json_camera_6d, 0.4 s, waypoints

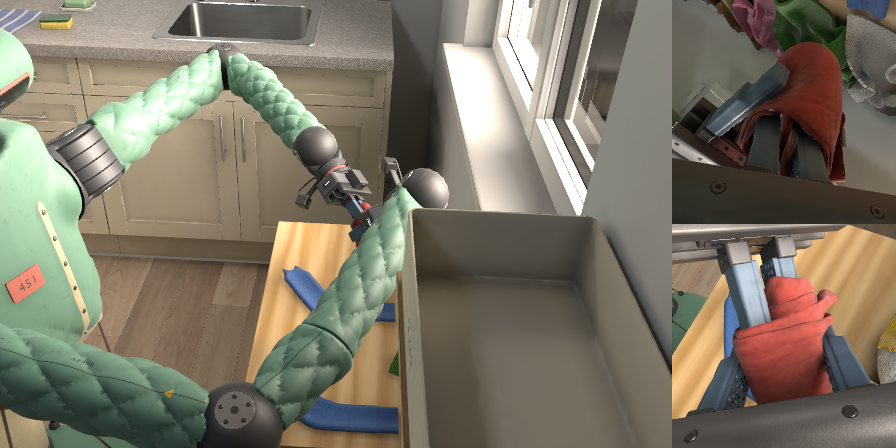R 61 12 1352, -41 30 86, 81 -31 50, 51. L 67 8 1337, 52 78 -35, 52 3 85, 8. Camera 933, 3 -83 -56
{"right": {"position": [0.061, 0.012, 1.352], "rotation": [-0.415, -0.902, 0.118, 0.811, -0.308, 0.497], "gripper": 0.051}, "left": {"position": [0.067, 0.008, 1.337], "rotation": [-0.676, 0.623, 0.394, 0.524, 0.030, 0.851], "gripper": 0.008}}

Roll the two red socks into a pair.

{"right": {"position": [0.062, 0.013, 1.352], "rotation": [-0.414, -0.903, 0.118, 0.811, -0.306, 0.499], "gripper": 0.049}, "left": {"position": [0.065, 0.005, 1.339], "rotation": [-0.667, 0.621, 0.412, 0.537, 0.018, 0.843], "gripper": 0.013}}
